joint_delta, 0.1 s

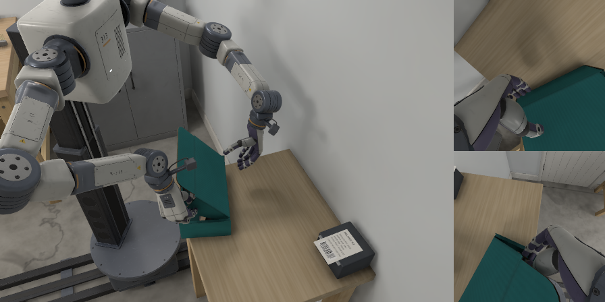R joints 86 77 -121 127 43 -56 153, 424 -306 133, 25 55 -79, 27 -83 -49, 1, tips 17 36 123, 22 52 125, 5 52 125, -12 49 121, -28 50 109. L joints 71 2 -87 54 -86 82 -106, 514 -91 139, -74 -39 -55, -52 -18 83, 75, tips 15 -2 124, 21 -91 126, 4 -91 125, -12 -92 122, -27 -90 109. Torso joints 859. Base. Camera 638 -912 989, -13 70 -70, 98 18 0

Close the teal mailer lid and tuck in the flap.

R500496500494506504494499t503515495i499494498m500495498r500500500 L488464494463488477463499t500500501i500500500m500500500r500500500l499497499 B500500500
